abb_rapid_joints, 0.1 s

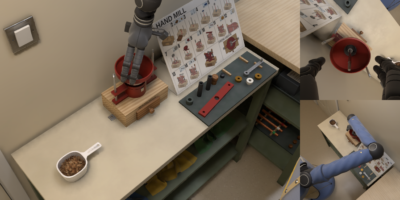R joints 117 37 -125 112 -59 4 50, 767 -194 225, 18 6 -98, -38 93 -1, 144, tips 0 -84 177, 15 83 178, -15 82 178. Torso joints 703. Base. Camera 243 515 1095, 34 -53 -78, -84 -55 0
MoveAbsJ [117.0,37.4,-124.9,112.4,-59.4,3.8,50.1], vmax, fine, tool0;
g_MoveTo 144.1;
Set_thumb [0.0,-84.3,176.7];
Set_index [15.2,82.7,178.0];
Set_middle [-15.2,82.0,177.9];
Set_torso [703.2];
Set_base [0.0,0.0,0.0];

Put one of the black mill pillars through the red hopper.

MoveAbsJ [117.8,37.7,-124.5,112.8,-60.0,4.5,50.2], vmax, fine, tool0;
g_MoveTo 132.6;
Set_thumb [0.0,-75.3,176.7];
Set_index [15.2,74.7,178.0];
Set_middle [-15.2,73.0,177.9];
